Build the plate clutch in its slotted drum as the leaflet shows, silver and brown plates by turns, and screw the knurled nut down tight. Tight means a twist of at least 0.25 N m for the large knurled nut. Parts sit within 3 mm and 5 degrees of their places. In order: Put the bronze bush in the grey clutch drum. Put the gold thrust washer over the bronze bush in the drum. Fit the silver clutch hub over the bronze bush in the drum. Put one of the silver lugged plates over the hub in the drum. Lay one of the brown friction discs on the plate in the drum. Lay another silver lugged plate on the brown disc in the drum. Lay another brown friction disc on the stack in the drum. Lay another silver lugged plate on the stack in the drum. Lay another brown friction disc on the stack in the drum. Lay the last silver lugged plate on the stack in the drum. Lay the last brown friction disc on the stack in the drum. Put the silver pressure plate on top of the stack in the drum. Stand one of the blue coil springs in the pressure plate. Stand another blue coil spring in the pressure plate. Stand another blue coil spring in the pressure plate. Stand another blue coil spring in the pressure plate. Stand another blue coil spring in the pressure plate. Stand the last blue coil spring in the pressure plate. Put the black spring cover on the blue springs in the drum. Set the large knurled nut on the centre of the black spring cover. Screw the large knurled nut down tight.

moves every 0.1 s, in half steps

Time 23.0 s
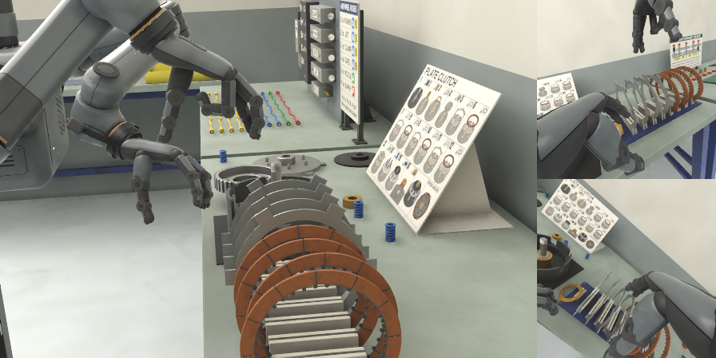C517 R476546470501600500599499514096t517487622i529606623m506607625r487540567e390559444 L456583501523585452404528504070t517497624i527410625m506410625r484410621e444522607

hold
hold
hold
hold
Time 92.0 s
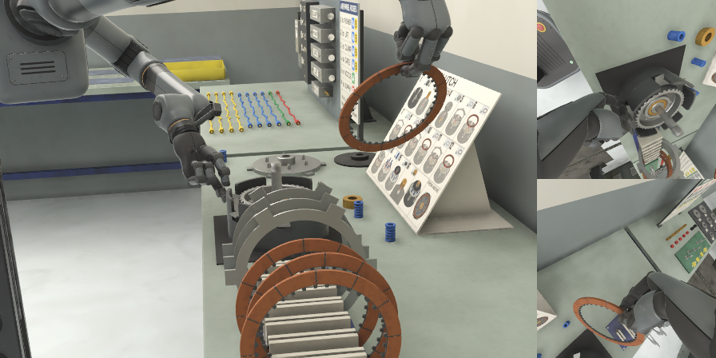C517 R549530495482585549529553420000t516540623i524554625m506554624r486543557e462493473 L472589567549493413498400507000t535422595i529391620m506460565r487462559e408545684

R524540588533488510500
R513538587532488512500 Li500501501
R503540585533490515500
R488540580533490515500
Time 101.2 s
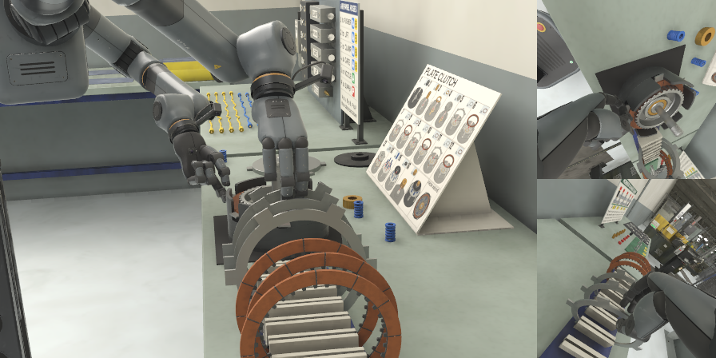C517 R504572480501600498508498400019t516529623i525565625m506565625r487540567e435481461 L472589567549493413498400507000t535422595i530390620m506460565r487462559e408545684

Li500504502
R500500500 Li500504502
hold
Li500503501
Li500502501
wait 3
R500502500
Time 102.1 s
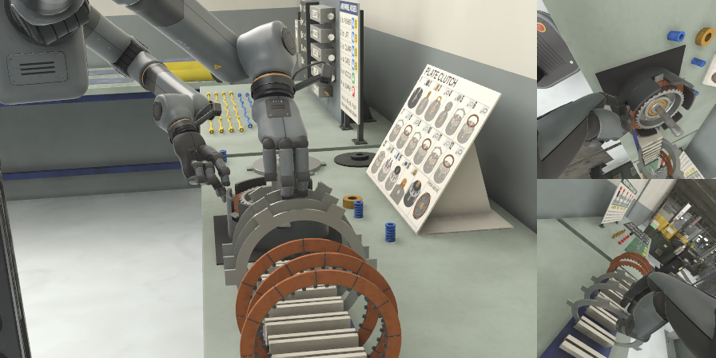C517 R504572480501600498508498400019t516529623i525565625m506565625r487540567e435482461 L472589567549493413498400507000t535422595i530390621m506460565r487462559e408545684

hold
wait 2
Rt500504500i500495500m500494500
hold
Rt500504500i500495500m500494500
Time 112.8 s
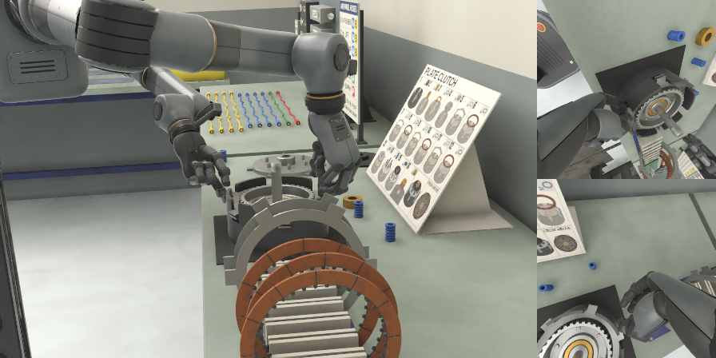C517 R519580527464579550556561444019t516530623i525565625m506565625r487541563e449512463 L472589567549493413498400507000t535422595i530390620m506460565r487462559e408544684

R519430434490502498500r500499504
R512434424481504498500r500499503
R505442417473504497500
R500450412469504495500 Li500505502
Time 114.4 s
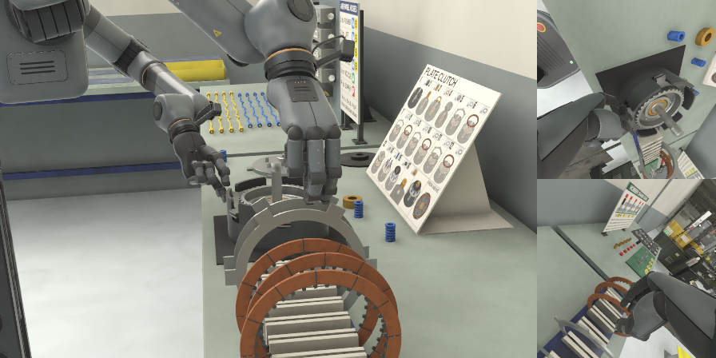C517 R509560444497600502519503402020t517529624i525565625m506565625r487540566e428463468 L472589567549493413498400507000t535422595i530390621m506460565r487462559e408544684

R476522428494524493500
R484526453495516496500
R493518477498508499500
R498506495
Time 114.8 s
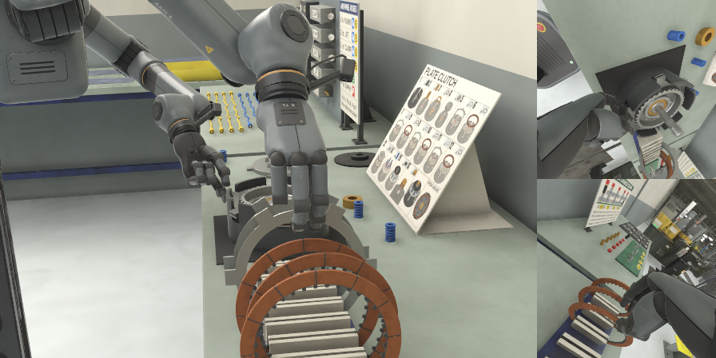C517 R506564435499600501509501400020t517529624i525565625m506565625r487540566e429464468 L472589567549493413498400506000t535422595i530390621m506460565r487462559e408544684

hold
hold
Li500505501
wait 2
Li500505502
hold
Li500505502
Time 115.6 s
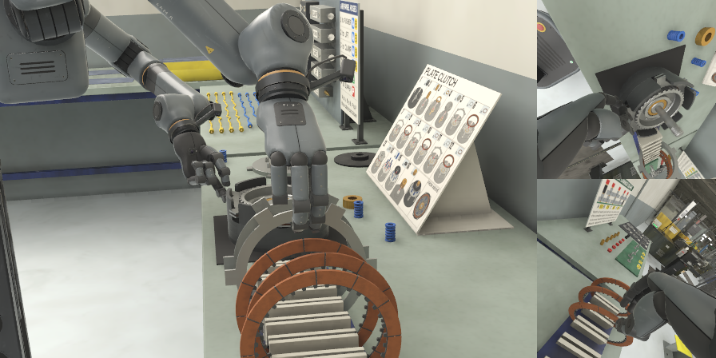C517 R506564435499600500509500400020t517529624i525565625m506565625r487540566e429464468 L472589567549493413498400507000t535422595i529391621m506460565r487462559e408544684

R500504500 Li500504502
R501520498499500497500
R503534497497502497500
R503536497
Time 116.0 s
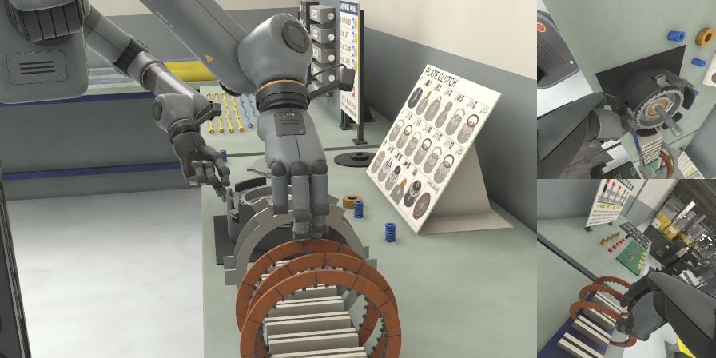C517 R506568435501600499509499400020t517529624i525565625m506565625r487540566e430467466 L472589567549493413498400507000t535422595i530390621m506460565r487462559e408544684

R501530498 Li500504501
R500518500 Li500504501
Li500504501
Li500504501
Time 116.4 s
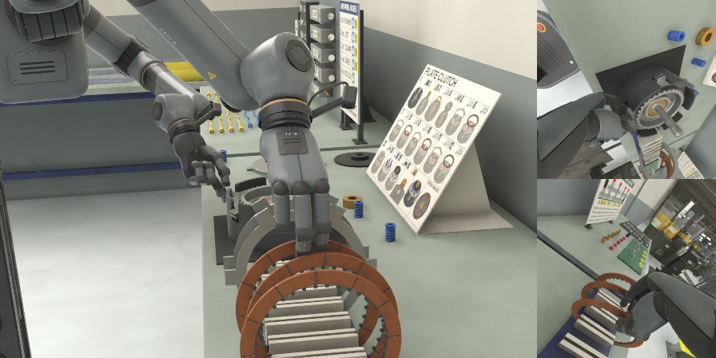C517 R507573435501600499508499400020t517529624i525565625m506565625r487540566e431470465 L472589567549493413498400507000t535422595i530390621m506460565r487462559e408544684

hold
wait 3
Rt500506500i500495500m500495500
hold
Rt500506500i500495500m500495500
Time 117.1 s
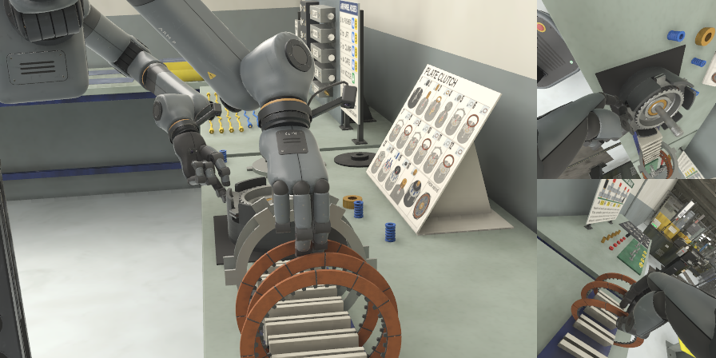C517 R507573435501600499508499400014t517532624i525563625m506563625r487540566e431470465 L472589567549493413498400507000t535422595i530390620m506460565r487462559e408544684

Rt500506500i500495500m500495500
Rt500505500i500495500m500495500
Rt500506500i500495500m500495500 Li500504502
Rt500501500i499495500m500494500
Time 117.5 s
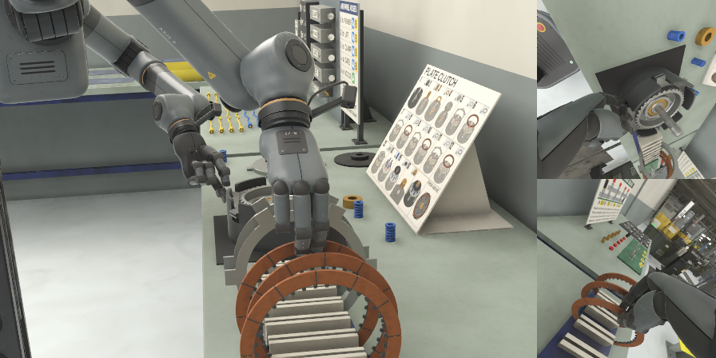C517 R507573435501600499508499400002t517538624i524556625m506556625r487540566e431470465 L472589567549493413498400507000t535422595i530390620m506460565r487462559e408544684

Rt500508497i500496499m500496498 Li500505502
Rt503524489i499490495m500490494r500500498
Rt506538480i499484492m500484490r500500497
Rt507540476i498480490m500481488r500500497
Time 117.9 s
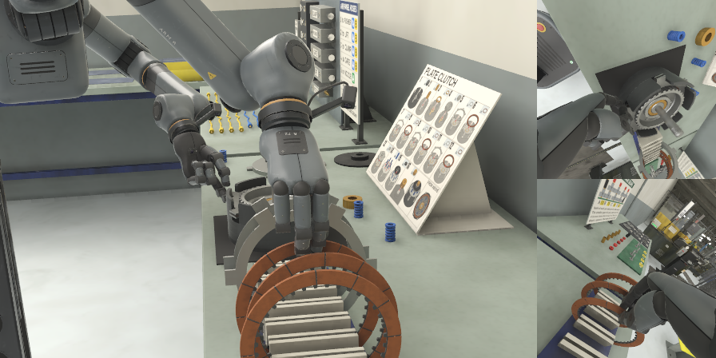C517 R507573435501600499508499400000t516540623i524555624m506555625r487540565e431470465 L472589567549493413498400506000t535422595i530390621m506460565r487462559e408544684

Rt507539477r500500497
Rr500500497
R498498499r500500497
Rr500500497
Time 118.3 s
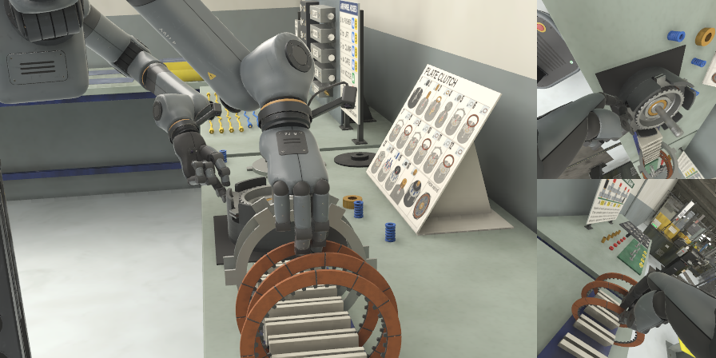C517 R507573435501600499508499400000t516541623i524555624m506555624r487540561e431470465 L472589567549493413498400507000t535422595i530390621m506460565r487462559e408544684

hold
R498496499r500501498
R498478499
R500452500
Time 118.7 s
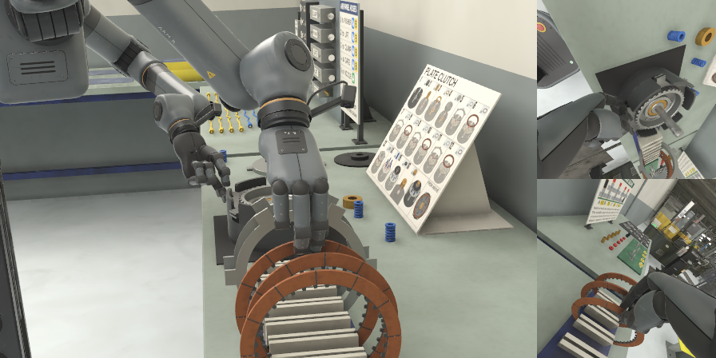C517 R507573435501600499508499400000t516541623i524555624m506555624r487541558e431469465 L472589567549493413498400507000t535422595i530390621m506460565r487462559e408544684

R500424500r500501499
R499400502
R499392502
R500394500
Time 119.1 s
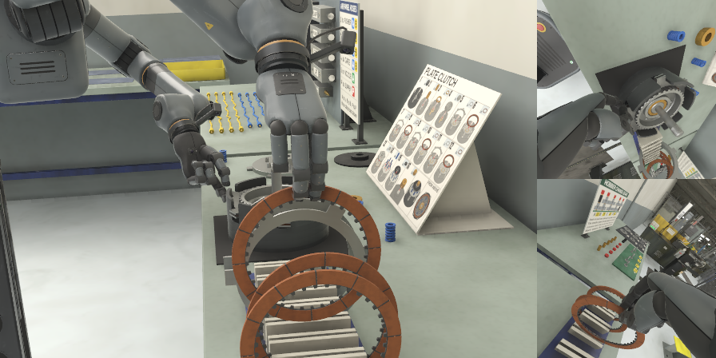C517 R507553435501600499508499400000t516541623i524555624m506555624r487542557e425459471 L472589567549493413498400507000t535422595i530390621m506460565r487462559e408544684

R502394501e462470516
R505394504e459492499 Li500505501
R517402521e471510487 Li500505501
R529414542e493514486
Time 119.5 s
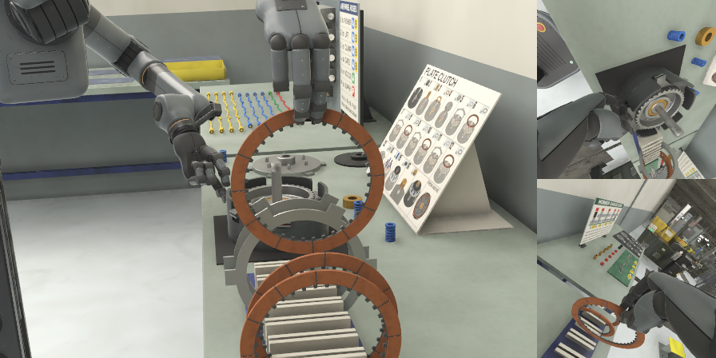C517 R508530436501600499508499400000t516541623i524555624m506555624r487542557e418456472 L472589567549493413498400507000t535422595i529391620m506460565r487462559e408544684

R540434566504498502500
R544454581508496501500 Li500505502
R542472591517494501500 Li500505502
R537482593527492503500 Li500505502
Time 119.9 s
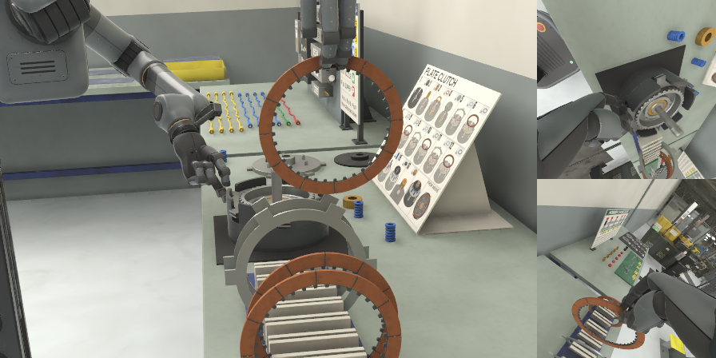C517 R517520453501600506511506401000t516541623i524555624m506555624r487542557e422461468 L472589567549493413498400507000t535422595i529391621m506460565r487462559e408544684

R531494593532490506500 Li500504501
R527500591535490505500
R524506588535490505500
R519508585534488507500 Li500504502
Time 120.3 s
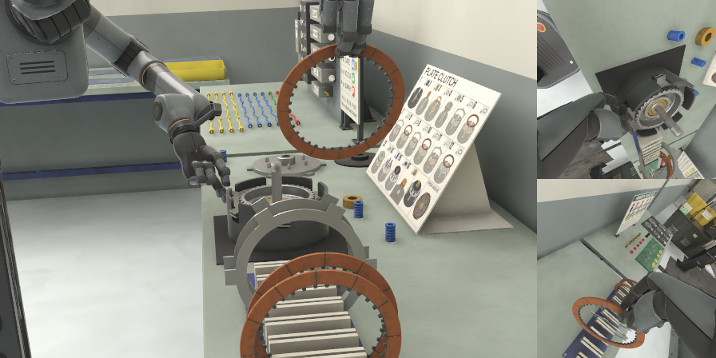C517 R523519474495595530517531406000t516541623i524555624m506555624r487542557e431471464 L472589567549493413498400507000t535422595i529391620m506460565r487462559e408544684

R515510579536488508500
R514512576535488509500 Li500504502
R511516573533488509500t508538478i498479490r500501499
R510518570533488509500
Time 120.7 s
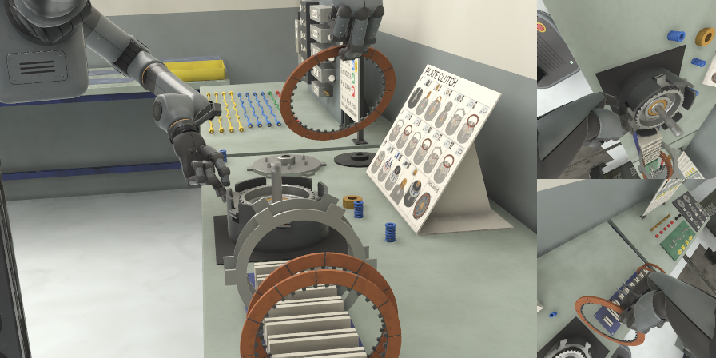C517 R526522492486584553523554419000t516541623i524555624m506555624r486542557e440482462 L472589567549493413498400506000t535422595i530390621m506460565r487462559e408544684

R505520568534488511500
R502520569534488511500
R500522568534488511500
R497526565534488513500
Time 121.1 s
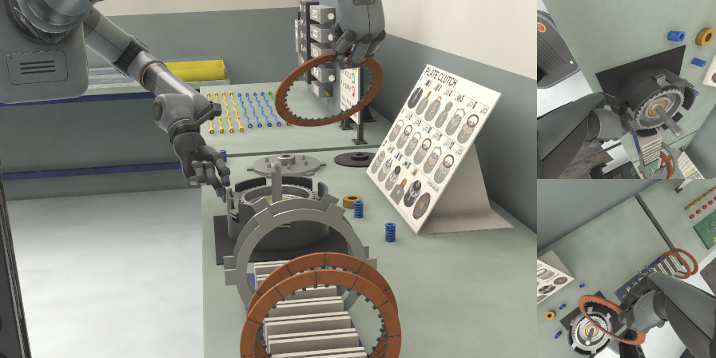C517 R527526505475569568524572435000t517541623i524555625m506554624r486543556e446491463 L472589567549493413498400506000t535422595i530390621m506460565r487462559e408544684

R494528563531488514500 Li500504501
R490530561531488514500
R484534561533488515500
R478538558532488517500
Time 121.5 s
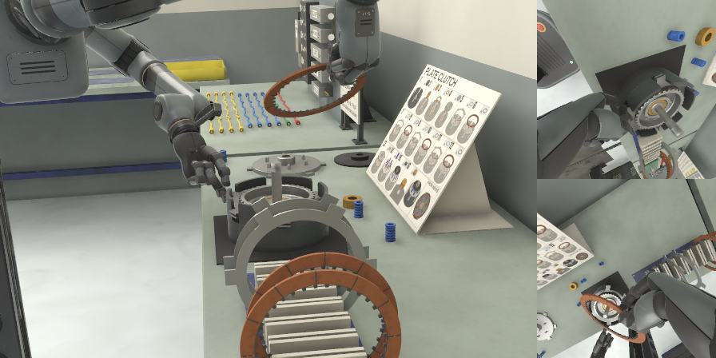C517 R524533521461545580520589459000t517541623i524555625m506554624r486543556e451500464 L472589567549493413498400507000t535422595i530390620m506460565r487462559e408544684

R473542556532488517500
R469546554530488516500 Li500505501
R462554551529488518500
R459562547529488519500
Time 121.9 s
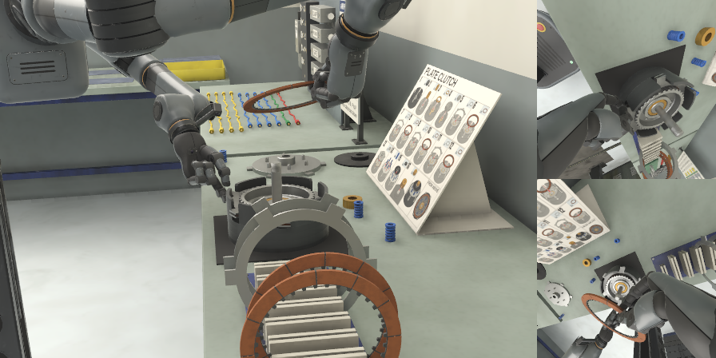C517 R517543533449521583511598482000t517540623i524555625m506554624r486543556e453509465 L472589567549493413498400507000t535422595i529390620m506460565r487462559e408544684

R460574539524490515500 Li500504502
R463582529517492512500i498479489m500483490 Li500504502
R475578517510496507500 Li500505502
R490570507 Li500505502
